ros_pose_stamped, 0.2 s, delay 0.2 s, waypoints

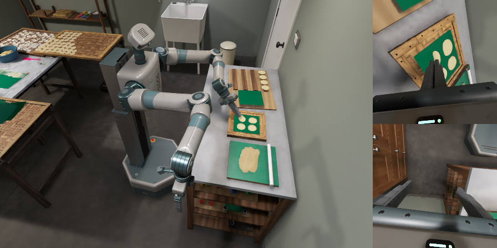R 495 -637 1049, 0 0 -100, 0 100 0, 128. L 685 86 915, 65 -18 -74, 71 -20 67, 2. Base. Camera 637 -1054 1971, -19 66 -72, 96 26 -1
right_pose: {position: {x: 0.4954, y: -0.6365, z: 1.0494}, orientation: {x: 0.000, y: -1.000, z: 0.000, w: 0.002}}
right_gripper: {position: 0.1280}
left_pose: {position: {x: 0.6848, y: 0.0864, z: 0.9150}, orientation: {x: 0.744, y: 0.564, z: 0.219, w: 0.285}}
left_gripper: {position: 0.0018}
base: {forward: 0.0000, left: 0.0000, turn_left: 0.000}

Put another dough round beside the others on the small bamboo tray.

right_pose: {position: {x: 0.4957, y: -0.6362, z: 1.0493}, orientation: {x: 0.000, y: -1.000, z: 0.000, w: 0.001}}
left_pose: {position: {x: 0.6798, y: 0.0885, z: 0.9079}, orientation: {x: 0.744, y: 0.564, z: 0.219, w: 0.283}}
left_gripper: {position: 0.0138}
base: {forward: -0.0002, left: 0.0001, turn_left: 0.001}
